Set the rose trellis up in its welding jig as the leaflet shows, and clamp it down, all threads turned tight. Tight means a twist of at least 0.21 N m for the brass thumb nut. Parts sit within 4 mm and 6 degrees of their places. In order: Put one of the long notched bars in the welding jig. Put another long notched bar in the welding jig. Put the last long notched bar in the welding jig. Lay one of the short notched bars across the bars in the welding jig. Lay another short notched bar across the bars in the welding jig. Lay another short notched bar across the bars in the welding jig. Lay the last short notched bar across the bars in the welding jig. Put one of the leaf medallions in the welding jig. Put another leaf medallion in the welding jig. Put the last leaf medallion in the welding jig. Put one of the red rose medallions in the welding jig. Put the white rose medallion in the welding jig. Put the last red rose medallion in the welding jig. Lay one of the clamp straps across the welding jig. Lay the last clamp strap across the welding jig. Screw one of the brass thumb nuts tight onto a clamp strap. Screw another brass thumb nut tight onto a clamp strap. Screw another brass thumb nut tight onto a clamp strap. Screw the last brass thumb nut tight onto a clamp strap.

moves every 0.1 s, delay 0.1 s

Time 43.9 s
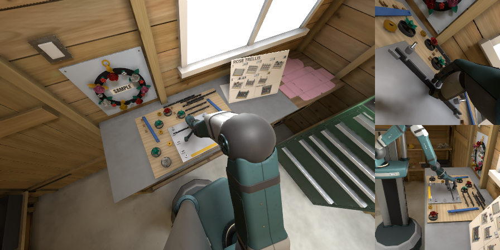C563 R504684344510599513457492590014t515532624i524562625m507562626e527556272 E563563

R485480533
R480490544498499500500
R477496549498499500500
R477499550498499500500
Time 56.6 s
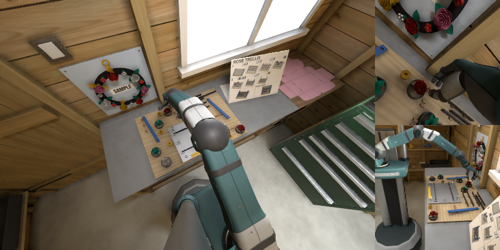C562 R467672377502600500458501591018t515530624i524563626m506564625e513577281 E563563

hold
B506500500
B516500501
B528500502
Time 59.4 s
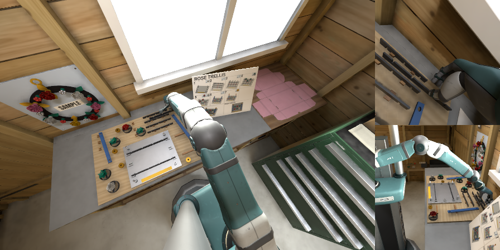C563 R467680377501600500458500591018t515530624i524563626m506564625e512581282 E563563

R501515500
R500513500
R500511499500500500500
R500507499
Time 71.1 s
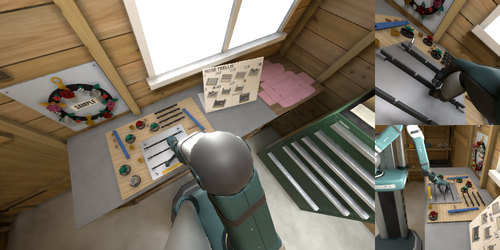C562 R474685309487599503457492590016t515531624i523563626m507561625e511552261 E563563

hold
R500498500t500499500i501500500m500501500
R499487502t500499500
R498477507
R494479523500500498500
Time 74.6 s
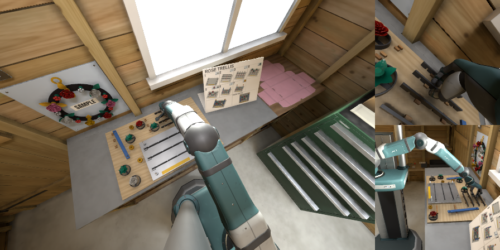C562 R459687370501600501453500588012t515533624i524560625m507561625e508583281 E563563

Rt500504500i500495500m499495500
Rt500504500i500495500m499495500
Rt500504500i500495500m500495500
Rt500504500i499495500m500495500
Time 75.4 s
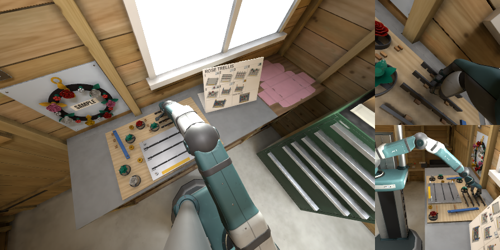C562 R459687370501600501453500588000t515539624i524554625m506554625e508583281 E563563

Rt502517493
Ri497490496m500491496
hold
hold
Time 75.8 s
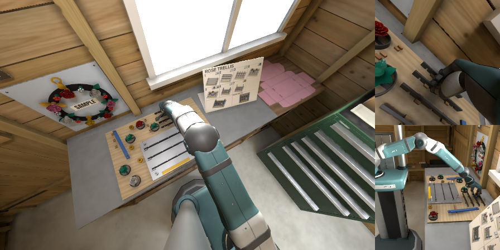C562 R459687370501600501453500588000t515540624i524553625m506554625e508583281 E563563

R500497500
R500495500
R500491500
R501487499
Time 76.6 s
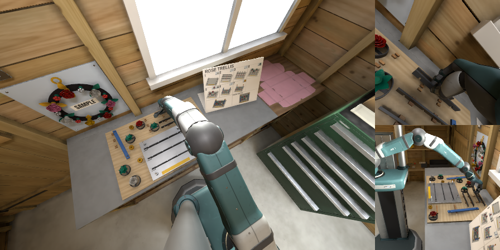C563 R459676369501600501453500588000t515540624i524553625m507554625e509577279 E563563

R502467483491511505500
R502481475487517507500
R502492471485520507500
R502497471485521507500
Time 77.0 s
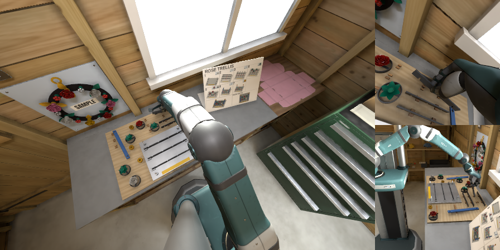C562 R459664361492599488470509595000t515540624i524553625m507554625e511567274 E563563

R502500470486521506500
R502501470486521505500
R502500469486522504500
R502500469486522504500
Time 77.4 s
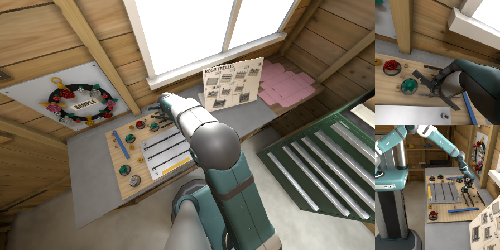C562 R459664348477593473497527596000t515540624i524553625m507554625e512561270 E563563

R503500468486522503500
R503500468486523502500
R502501467487523501500
R501500467488523500500
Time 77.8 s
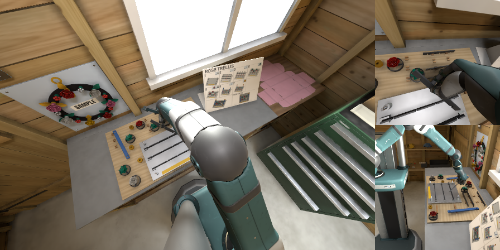C563 R460664335463586466526545585000t515540624i524553625m507554625e512556265 E563563

R502500466488523499500m498490495
R502500465488523498500
R501500464488523497500
R501501465489523496500
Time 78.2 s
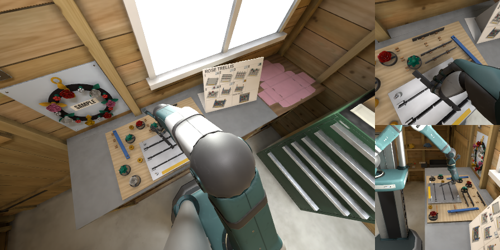C562 R460664321452581466552557563000t515540624i524553625m505554625e511551260 E563563

R500507468491521496500
R501515473493518496500
R500522483495511497500
R500525494
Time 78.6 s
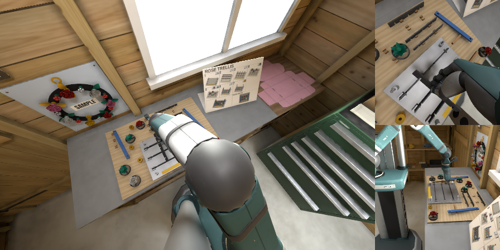C562 R460667310447580471568560541000t515540624i524553625m505554625e509550256 E563563

R500517500
R501507500500499500500
hold
R500499500
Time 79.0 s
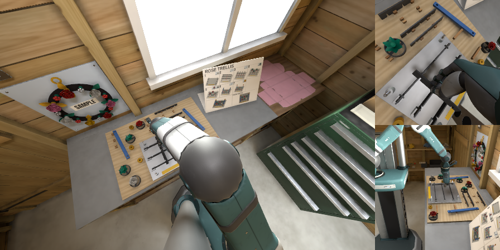C562 R460674308447580471570560538000t515540624i524553625m505554625e507553259 E563563

hold
R500499500
hold
hold
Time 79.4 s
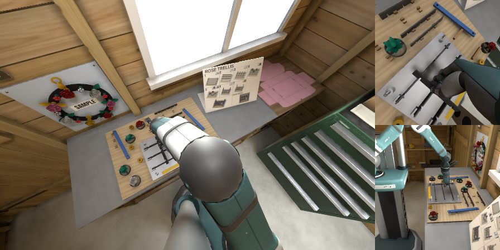C562 R460674308447580471570560538000t515540624i524553625m505554625e507553259 E563563

hold
R500509500498499498500
R499517501496498497500
R499518501496498497500
R500512500
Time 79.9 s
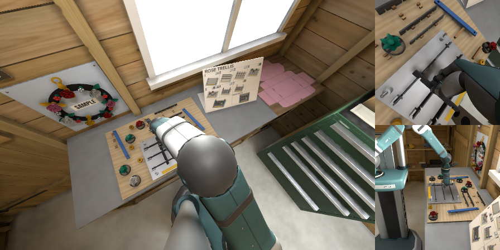C562 R460678308450580468571560537000t515540624i524553625m505554625e505556261 E563563

R500508500
R500507500
R500507500
R500506499
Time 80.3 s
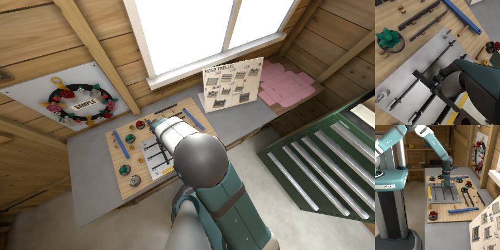C562 R460682308451580466572559537000t515540624i524553625m505553625e504559263 E563563

R501503499
hold
hold
R500500500
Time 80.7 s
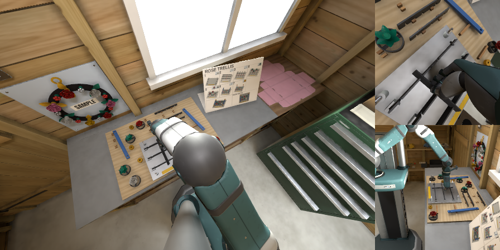C562 R460684308451580466572559537000t515540624i524553625m505553625e503560263 E563563

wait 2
Rt501508497i499495498m500495497
Rt501500500i500499500m500499500
Rt500498500i500502500m500502500
Rt500496500i500505500m500504500
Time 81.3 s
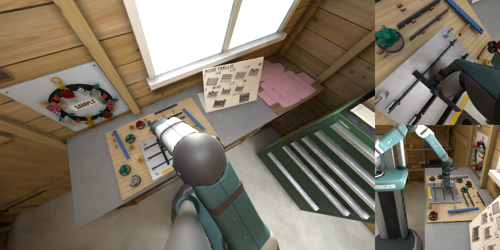C562 R460684308451580466572559537001t515538624i524553626m505554625e503560263 E563563

Rt500495500i501509500m500507500
Rt500494500i500507500m501506500
Rt501497500i500504500
hold
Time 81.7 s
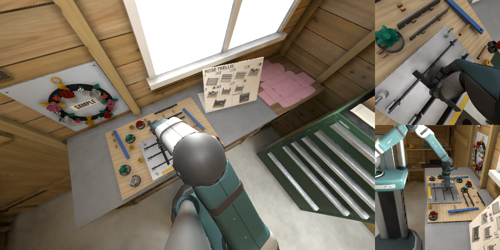C562 R460684308451580466572559537013t514533624i524561625m505561625e503560263 E563563

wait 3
R499499499
R498497499
R498495499m501500500
R499494499500499500500
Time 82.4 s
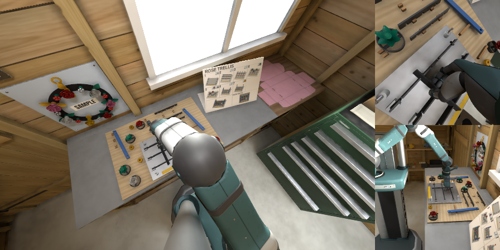C562 R459683308451580466572559537014t515532624i524561625m506561625e503559263 E563563

R499493499
R500489502500498500500t500499501i500501500m500501500
R501483506501495501500
R502483515504489504500
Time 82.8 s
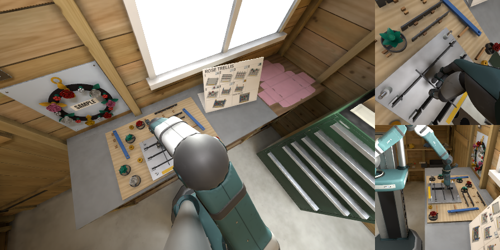C562 R459679308452580465571560539015t515532624i524562625m507562625e504558262 E563563

R502490526508480506500
R503497534511474507500
R503500537513472506500
R503499536514472505500
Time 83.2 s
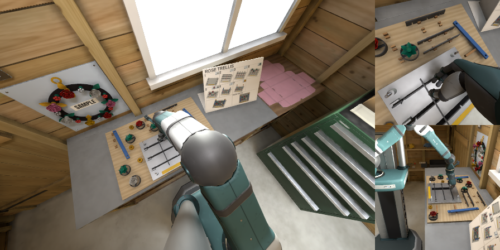C563 R460676319456581461551558563016t515531625i524562625m507562625e507557263 E563563

R503499535515472503500
R503500534515473501500
R502499534516473500500
R502499532517473499500
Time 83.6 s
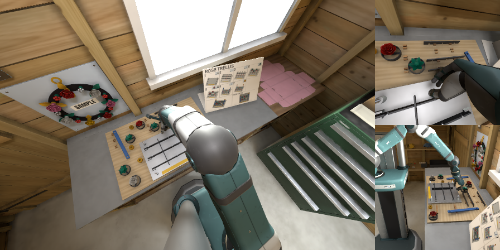C562 R462676333469588463518544588016t515531625i524562625m507562625e510560268 E563563

R502499531517473497500
R502499531517474496500
R502500531518475495500
R502499530518476494500
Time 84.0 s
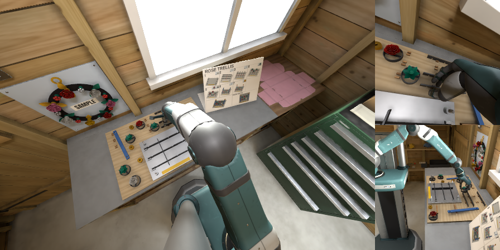C563 R463676347486596476484521596016t515531625i524562625m507562625e511563271 E563563

R502499528518477493500
R502501524516481493500
R502506517511486495500
R501507509507492497500
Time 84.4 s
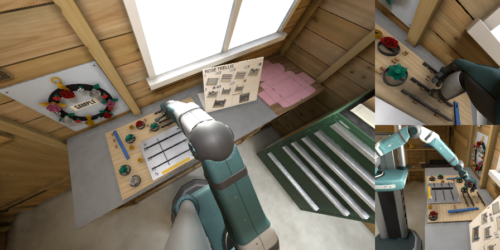C562 R464676359500600497457503590016t515531625i524562625m507562625e511567274 E563563

hold
R500501500
R501500499500500500500
hold
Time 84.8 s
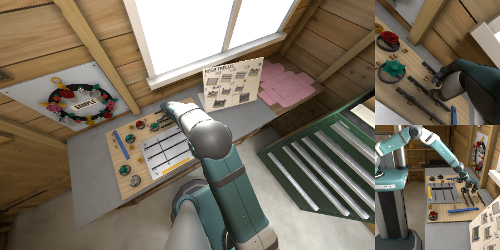C562 R464678361502600501452500588016t515531625i524562625m507562625e511569276 E563563

R500500500
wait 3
R499508500
R499516500
R499518500499501500500
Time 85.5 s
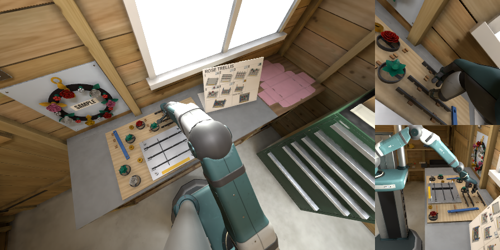C562 R464679361502600501452500588016t515531625i524562625m507562625e511569276 E563563

R499515501
R500513500
R500513500
R500508500
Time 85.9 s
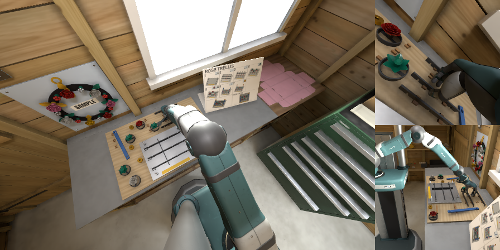C562 R464686361502600500453501588016t515531625i524562625m507562625e510574278 E563563

hold
hold
Rt500506500i500495500m500495500
hold
Rt500507500i500495500m500495500
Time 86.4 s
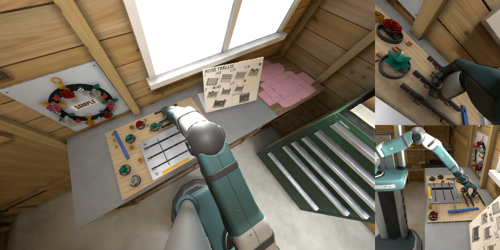C562 R464688361502600500453500588014t515532625i524562625m507562625e509575279 E563563

Rt500506500i500495500m500495500
Rt500506500i500495500m500495500
Ri500494500m500495500
Rt500506498i499498499m500498499
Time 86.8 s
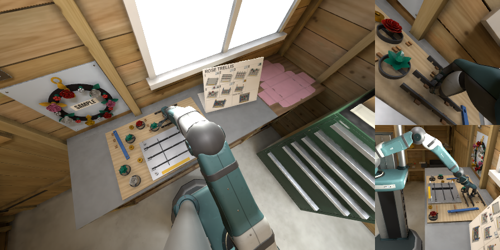C562 R464688361502600500453500588002t515539625i524556626m507555626e509575279 E563563

Rt501514495i498495497m499495497
Rt502521491i497492496m499492495
Rt502521491i497490496m499490495
Ri498489496
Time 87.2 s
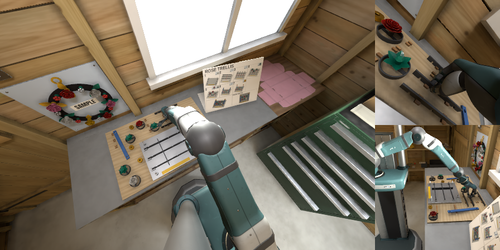C562 R464688361502600500453500588000t515541625i524556626m506555626e509575279 E563563

Rt502519492m499489494
hold
hold
hold
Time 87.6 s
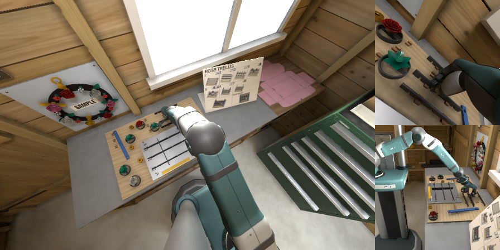C563 R464688361502600500453500588000t515542624i524555626m507555626e509575279 E563563

R500497499
R500494499
R500490499
R500487500
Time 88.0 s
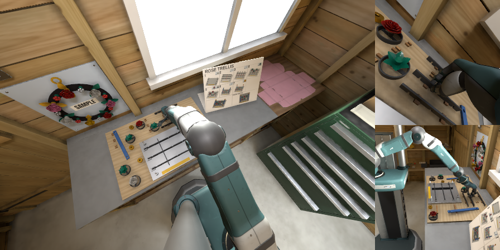C563 R464686361502600500453500588000t515542624i525555626m507555626e510575278 E563563

R500478500
R500468499
R501458497499502501500
R502457494496506502500
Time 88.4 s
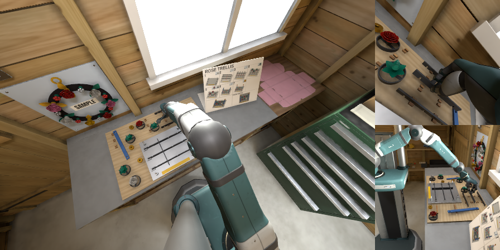C563 R464676360501600500453500588000t515542624i525555626m507555626e511569276 E563563

R505466488491512505500
R506480482487517506500
R507491480486520507500
R507497479486521506500
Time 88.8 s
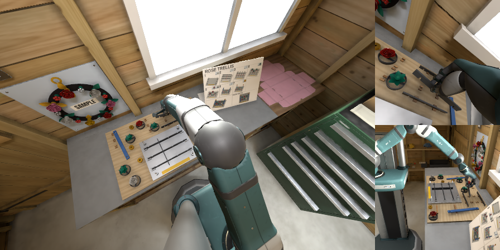C562 R465664354493599488470510595000t515542624i525555626m507555626e514560270 E563563

R507500479486521506500
R507500478486521505500
R507500477486522504500
R508500477487522503500
